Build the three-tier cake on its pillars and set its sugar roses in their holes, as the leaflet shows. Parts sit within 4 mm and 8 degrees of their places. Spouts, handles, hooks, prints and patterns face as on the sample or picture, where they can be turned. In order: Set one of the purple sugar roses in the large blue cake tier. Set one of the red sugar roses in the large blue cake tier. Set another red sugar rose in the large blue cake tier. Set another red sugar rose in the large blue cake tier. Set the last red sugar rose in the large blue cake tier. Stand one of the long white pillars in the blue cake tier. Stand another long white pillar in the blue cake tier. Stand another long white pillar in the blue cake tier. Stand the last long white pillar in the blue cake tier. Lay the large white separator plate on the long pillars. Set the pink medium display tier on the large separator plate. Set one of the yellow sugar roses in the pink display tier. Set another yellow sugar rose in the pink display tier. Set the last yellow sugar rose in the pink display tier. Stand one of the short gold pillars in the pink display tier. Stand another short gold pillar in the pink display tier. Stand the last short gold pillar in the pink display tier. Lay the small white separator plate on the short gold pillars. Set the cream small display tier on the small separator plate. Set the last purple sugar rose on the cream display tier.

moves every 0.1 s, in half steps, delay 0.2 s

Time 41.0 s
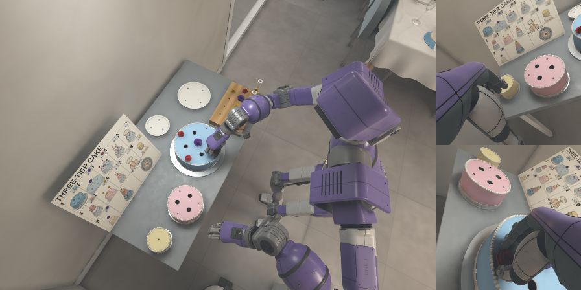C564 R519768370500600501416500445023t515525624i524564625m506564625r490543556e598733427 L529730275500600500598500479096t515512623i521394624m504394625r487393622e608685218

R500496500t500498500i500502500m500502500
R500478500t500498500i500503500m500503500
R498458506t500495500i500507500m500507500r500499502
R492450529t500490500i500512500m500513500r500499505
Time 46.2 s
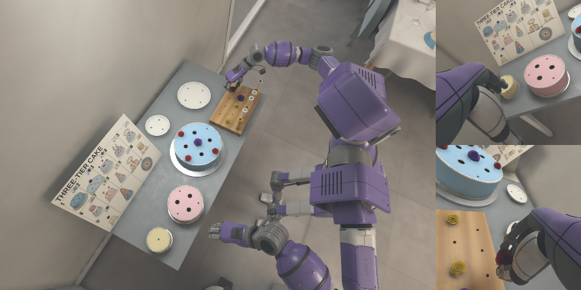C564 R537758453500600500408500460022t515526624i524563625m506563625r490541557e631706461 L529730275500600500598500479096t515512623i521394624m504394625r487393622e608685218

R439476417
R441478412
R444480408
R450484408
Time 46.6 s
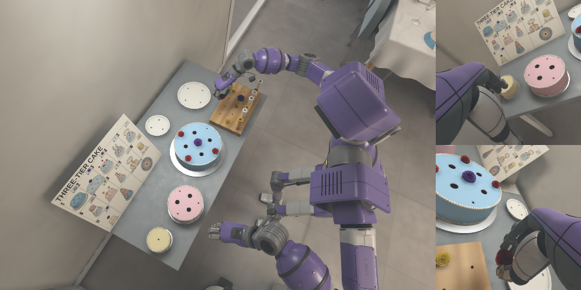C564 R523753435500600500408501460022t515526624i524563625m506563625r490542556e617713456 L529730275500600500598500479096t515512623i521394624m504394625r487393622e608685218

R454488403
R460496402
R468508404
R476520413
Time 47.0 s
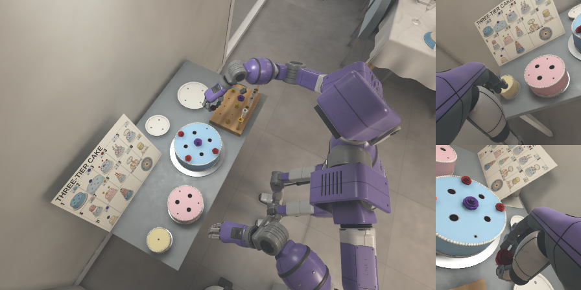C564 R513751415500600500408500461022t515526624i524563625m506563625r490542556e603718447 L529730275500600500598500479096t515512623i521394624m504394625r487393622e608685218

R486532443
R495536474
R500524494
hold
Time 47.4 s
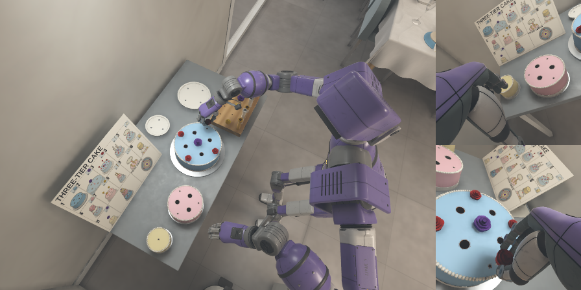C564 R509757402500600500408500460022t515526624i524563625m506563625r490542556e598723440 L529730275500600500598500479096t515512623i521394624m504394625r487393622e608685218

hold
hold
R498508501
R494518500
R496526499
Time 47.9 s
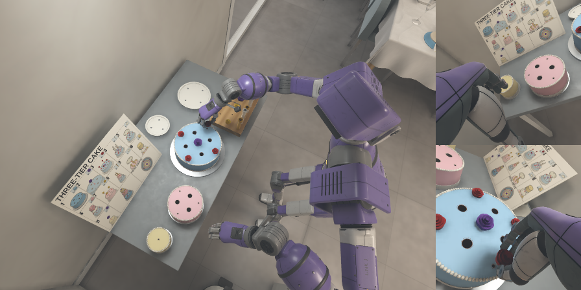C564 R509758402500600500408500460022t515526624i524563625m506563625r490542556e598723440 L529730275500600500598500479096t515512623i521394624m504394625r487393622e608685218

R498526499t500511498i499494498r500501499
R501528502
R501530502
R501528502
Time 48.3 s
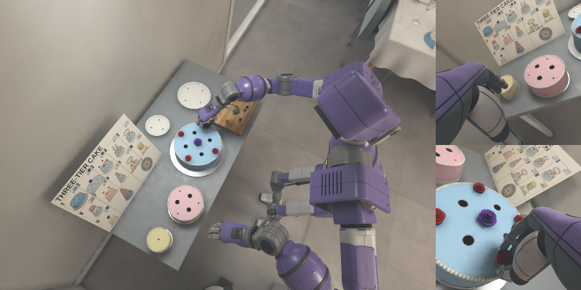C564 R509764402500600500408500460022t515525624i524563625m506562625r490543556e599725438 L529730275500600500598500479096t515512623i521394624m504394625r487393622e608685218

R502522501
hold
hold
hold
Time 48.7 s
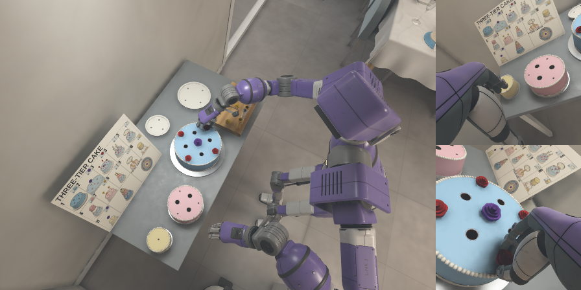C564 R509768402500600500408500460022t514526624i524563625m506562625r490543555e600726438 L529730275500600500598500479096t515512623i521394624m504394625r487393622e608685218

Rt501505499i499497499m500497499
R499500502t500501500i500499500m500499500
Rt500499500i500501500m500501500
R500496500t500499500i500502500m500502500
R500478500t500498500i500502500m500503500
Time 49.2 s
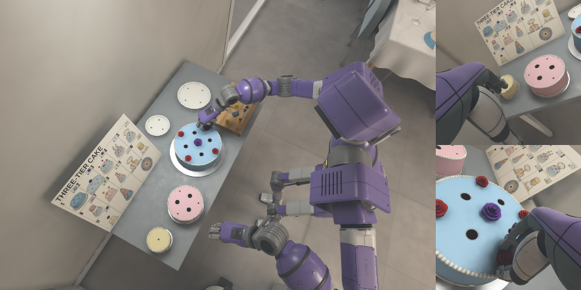C564 R509768402500600500408500460024t515524624i524564625m506563626r490543555e600726438 L529730275500600500598500479096t515512623i521394624m504394625r487393622e608685218

R503456503t500497500i500503500m500503500
R522436510500506500500t500492500i500509500m500511500r500498504
R546430521500512500500t500488500i500515500m500515500r500499505
R570436531500516500500t500491500m500513500r500499506e552474551
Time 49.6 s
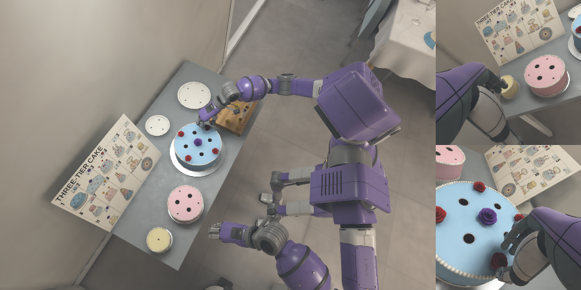C564 R511759403500600500407500462033t514521624i524568625m506569626r490543556e600724440 L529730275500600500598500479096t515512623i521394624m504394625r487393622e608685218

R585446537498520499500t500496500r500499506e568470555
R591458539498520499500r500499505
R594464542501520498500
R596474542501520498500
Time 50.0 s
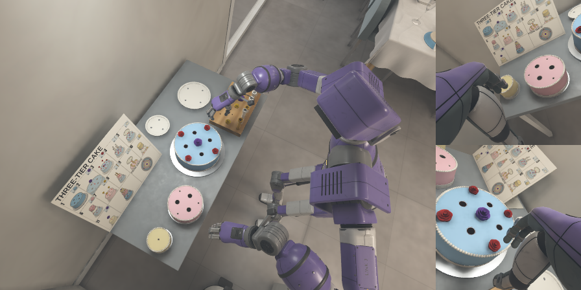C564 R528747410499600500403499475054t514512624i524581625m506581626r490541564e615718452 L529730275500600500598500479096t515512623i521394624m504394625r487393622e608685218

R598482545499522498500r500499501
R591500541499518498500
R579516536501516498500e583392539
R549530519e546422523
